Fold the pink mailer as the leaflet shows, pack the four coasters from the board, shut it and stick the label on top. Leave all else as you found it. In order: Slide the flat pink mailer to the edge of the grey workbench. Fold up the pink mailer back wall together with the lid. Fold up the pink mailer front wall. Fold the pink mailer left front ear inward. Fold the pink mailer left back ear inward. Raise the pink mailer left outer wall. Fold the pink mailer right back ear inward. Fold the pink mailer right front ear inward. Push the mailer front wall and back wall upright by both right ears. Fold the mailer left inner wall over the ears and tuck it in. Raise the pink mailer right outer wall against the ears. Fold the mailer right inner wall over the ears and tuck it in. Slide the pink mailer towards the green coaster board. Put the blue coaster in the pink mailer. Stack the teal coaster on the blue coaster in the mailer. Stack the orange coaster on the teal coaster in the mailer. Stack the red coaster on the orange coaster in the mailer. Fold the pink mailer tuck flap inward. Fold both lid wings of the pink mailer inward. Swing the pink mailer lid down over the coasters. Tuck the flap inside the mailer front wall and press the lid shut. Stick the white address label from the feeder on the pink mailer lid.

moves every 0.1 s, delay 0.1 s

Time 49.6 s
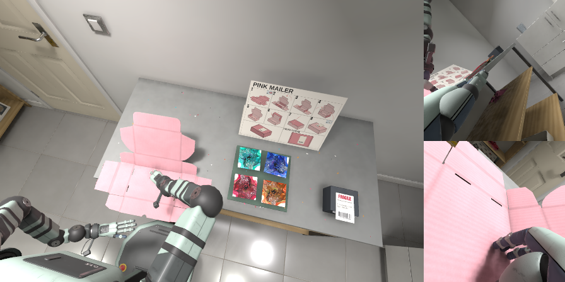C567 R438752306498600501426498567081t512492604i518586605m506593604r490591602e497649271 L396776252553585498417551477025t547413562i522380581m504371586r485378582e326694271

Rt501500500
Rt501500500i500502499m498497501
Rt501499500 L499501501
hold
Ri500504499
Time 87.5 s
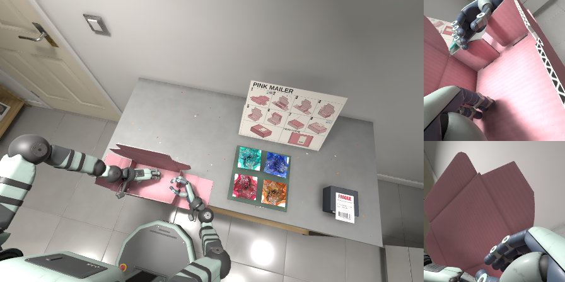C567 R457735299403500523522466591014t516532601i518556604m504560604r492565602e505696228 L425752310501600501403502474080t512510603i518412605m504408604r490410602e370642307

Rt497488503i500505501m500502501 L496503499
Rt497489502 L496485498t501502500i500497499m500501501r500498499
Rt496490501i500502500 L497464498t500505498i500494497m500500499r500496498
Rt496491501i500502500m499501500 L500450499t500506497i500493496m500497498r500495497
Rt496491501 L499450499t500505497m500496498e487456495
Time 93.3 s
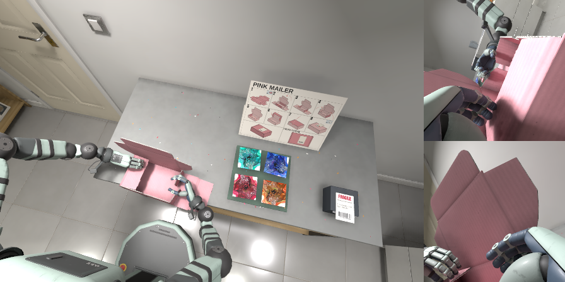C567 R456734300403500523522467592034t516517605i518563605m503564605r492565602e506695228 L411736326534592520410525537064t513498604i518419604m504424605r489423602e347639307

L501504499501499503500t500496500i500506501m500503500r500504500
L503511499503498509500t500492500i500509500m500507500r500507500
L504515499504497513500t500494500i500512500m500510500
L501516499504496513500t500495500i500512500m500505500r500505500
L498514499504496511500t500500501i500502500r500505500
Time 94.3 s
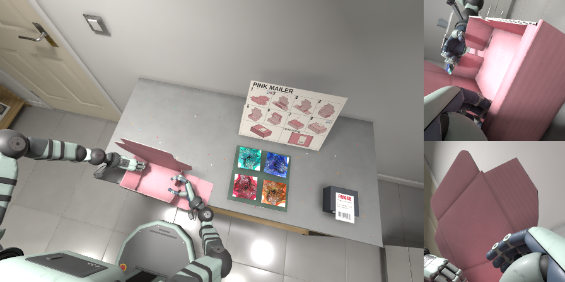C567 R457734300403500524522467592034t516517605i518563605m503564605r491565602e506695228 L410745326510595530405500531042t513486604i518431605m504432605r489434602e357636308

Lt501495500i500506500m500504500r500504500
Lt501494500i500506500m500504500r500503500
Lt501492499i500507499m500504499
Lt501491498r500503500
Lt501494500i500504500m500502500
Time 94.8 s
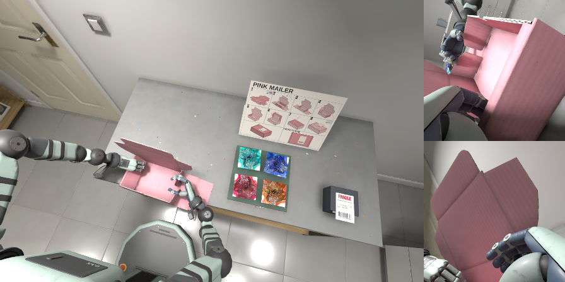C567 R456734300403500524522467592034t516517605i518563605m503564605r491565602e506695228 L409746326510595530405500531035t512484604i518435605m504437605r490440602e357637308

Lt501497500i500502500
Lt501498500
Lt501499500i500501500m499500500
Lt501497500
R501503500 L499500500t502490498i500505499m500501499
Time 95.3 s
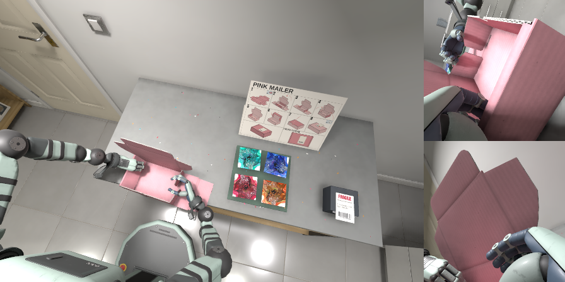C567 R456734300403500524522467592034t516517605i518563605m503564605r491565602e506695229 L409745326510595530405500531034t512484604i518436605m504438605r490442602e357637308

R501502500 L498501501t502482496i500509498m500504499
R501501501 L497501502499500499500t502480495i500511498m500505499
R501501501 L497500501499501498500t502480495i500512498m500506499r500501500
R501501500 L497500500499501498500t502483495i499511498m500507499r500503500e492505500
L497499500500501498500t502485495i499511497m500507499r500504500
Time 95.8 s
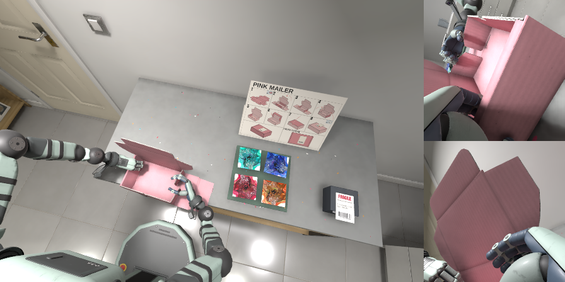C567 R457734301403500523522467592034t515517605i518563605m503564605r491565602e506695229 L408746326511595529405501531018t513473603i518442604m503442604r490442602e356637308

L497498500500501497500t502486495i499511497m500506499r500504500
L498498500t502487495i500510497m501506498r500504500
L498498500499500499500t502489496m501505499r500504500
L498497500t501492498i500508498
L498497500t501491498i500509498m500505499r500503499
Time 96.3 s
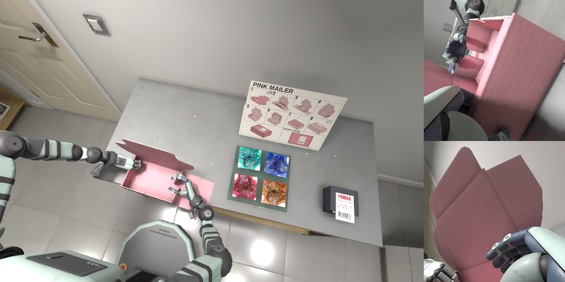C567 R457734301403500523522467592034t514517605i518563605m503564605r491565602e506695229 L407745327515595528405505532005t513466601i517449604m504448604r489448602e352638308

L498497500t501488496i500511497m500507498r500504499
Lt502485493i500512495m500507497
Lt502482491i499513494m500508496r501504498
Lr501505498
Lt502481491i499515494m500510496
L499500500501500499500t502482492i499513495r500504499
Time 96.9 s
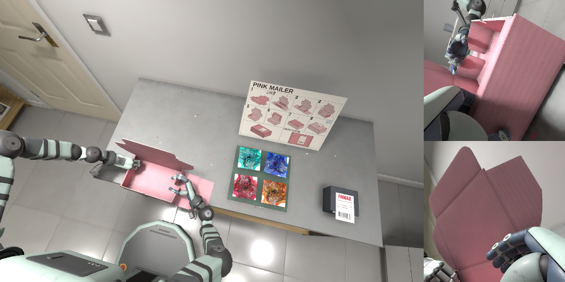C567 R457734301403500523522467592034t514517605i518563605m503564605r491565602e506695229 L406745327514595528405505532003t513466602i517449604m504449604r490449602e352638308

L500500499506500498500t501488495i499510497m500508497r500503499
L500501497512499498500t501492497i500507498m501506498
L501502496516498497500t501494498i501505499m501505498
L501502496517499496500t501495499r500502499
R500499498 L501502496517499496500t500497499i500503499m500503498r500501500
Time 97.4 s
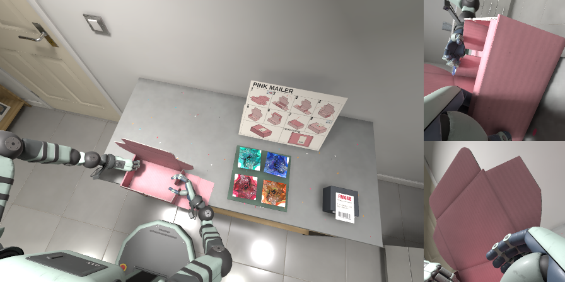C567 R457734301403500523522467592034t514517605i518563605m503564605r491565602e506695229 L406745327517589542405503532005t513468603i518450604m504450605r490450602e351639308

R500497498 L501502497516499497500t500498500i499500500m500502499r500499500
R500495499 L501503498511499498500t500498499m500501499r500500501
R500493499t500498500 L501504498505499499500t500496499m500502499
L500506498t500496499i500501500m500502500
Rt500499500 L500509498t501495499r500502499
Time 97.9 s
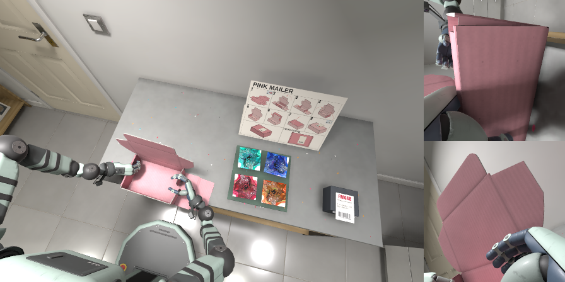C567 R457732301403500523522468592035t513516605i518563605m503564605r490565602e508693229 L407746326520576561405500531007t512470604i517450605m504451604r489450602e350645307

L500510499t502494499
L498510499t502492498i500502499m500502499
L497512499t503492498i500502499
L497514500t502492498m500501500
L497514500
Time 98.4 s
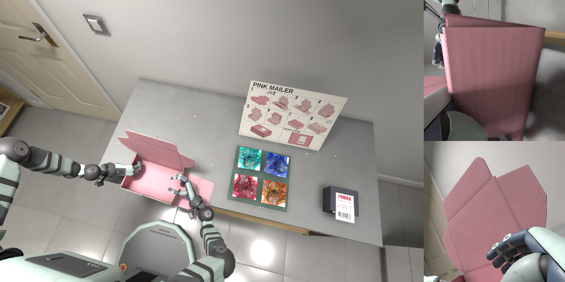C567 R457732301403500523522468592036t513515605i518563605m503564605r489565602e508693229 L408748326520577561405501530007t511472604i517452604m504452604r489451602e350647307

hold
hold
hold
hold
R500499501
R500499502
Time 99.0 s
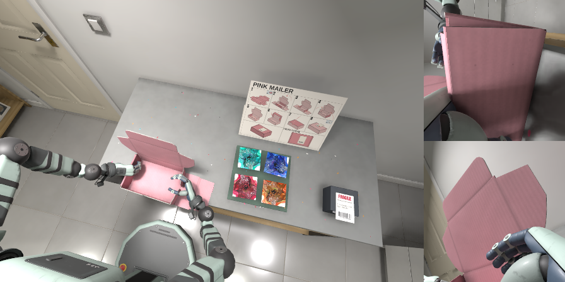C567 R457732301403500523522468592036t513515605i518563605m503564605r489565602e508693229 L408748326519578560404501530007t510472604i517452604m504452605r489451602e351647307

R500500502
hold
hold
R500503500 Lt503493498
R500506500 L497512500t501497499
R499507500 L497506500t500501500i500499500m500499500
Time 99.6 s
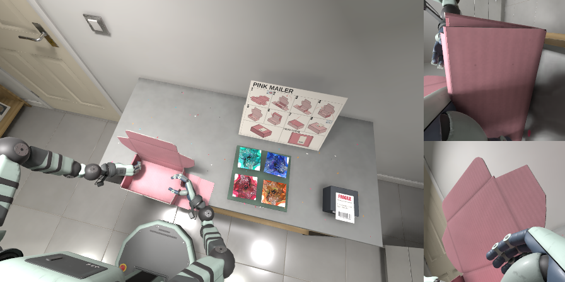C567 R457732301403500523522468592036t513515605i518563605m503564605r489565602e508694229 L408748326519578560405501530007t510472604i517452604m504452605r489451602e351647307

R499508500 L497499500r500499500
R499507499 L498492500i500499500m500499500r500498500
Rt497498499 L499487500502500499500t500501500i500499500m500499500r500498500
R499505497t496497499r497499500 L499490500t500503500i500498500m500498500r500497500
Rt495496500 Lt501507500i500494500m500493500r500493500
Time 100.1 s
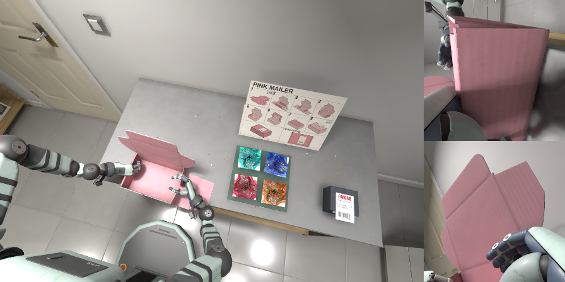C567 R457734301403500524522466591034t516517605i518563605m503564605r492565602e506695229 L407745326519577561405500530011t510473604i517449605m504449605r489449602e350644307

Lt502508500i500490500m500490499r500491500
Rt494494500 Li500491500m500491499
Lt501503500i500493500m500496500
Rt494494500 Lm500500501
Rt494493500r497500501 Lt501500500m500502500
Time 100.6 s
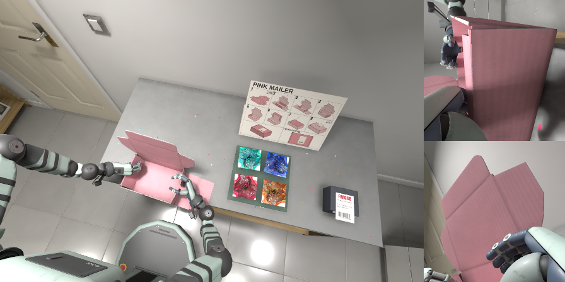C567 R457733301403500524522466591034t514517604i518563605m503564605r491564602e506695229 L407744326520577561405500530032t512481604i517435605m503438605r489440602e350643307

Rr496500501 Li500501500m500502500
Rt494493499 L499501500m500502500
Li500503500m500502500
Rr496499500 Li501504500m500503500
Rt494492499r496500499
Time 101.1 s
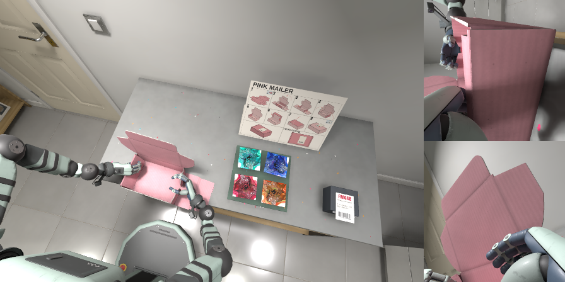C567 R457733302403500524522466591035t513516604i518563605m503564605r490564603e506695229 L407744326520577561405501530031t513481604i517435605m503439605r489440602e350643307

Li500503500
Rt495492500 Li500503500
L499500500
hold
Li500503500
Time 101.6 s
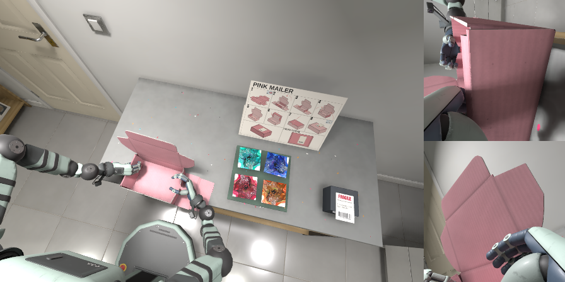C567 R458733302403501524522466591036t512515604i518563605m503564605r489564602e506695229 L407744326520577561405500530030t513481604i518437605m503440606r489440602e350644307

Rt497497500m500499500r498500500 Lm500501499
Rt499504500i500496500m500495500r500496500
Rt500504500
Rt500501500i500498500m500499500
Rt500509498i500496499m500498499
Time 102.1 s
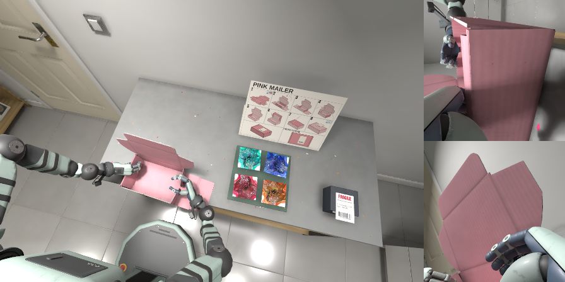C567 R457734301403501524522466591027t514520605i518560605m503560605r491560602e506695229 L407744326520577561405500530029t513481604i518438605m503440605r489440602e350643307

Rt500518495i500491498m500495498
Rt500520493i500489497m500494498
Rt500510497i500494499
Rt499497501i500499500m500499500 Li499502500
Rt498481506i500509503m500504502r499499500 Lm500499501
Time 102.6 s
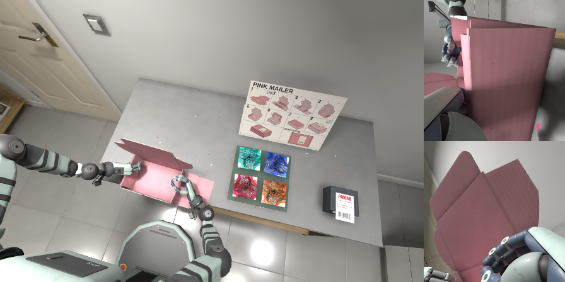C567 R457734301403500524522466591002t514537600i518550603m503554603r491560602e505695229 L407744326520577561405500530029t513481604i518438606m503441605r489440602e349643307

hold
Rt498484503
Rt498487501r498499501
Rt497488501
R499500499500500500500 Li501502499
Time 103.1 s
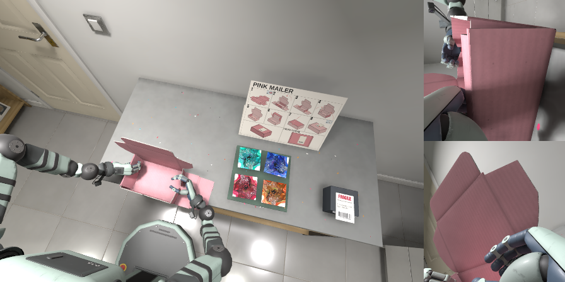C567 R458734302403500524522466592023t515523604i518559606m503558605r491559602e506695229 L407744326520577561405500530029t513481604i517439606m503440606r489440602e349643307

Rt496490500r498500500
Rt496493500r498501500 Li501501499
Li500501500
Rt496496500r498501500
R498504496
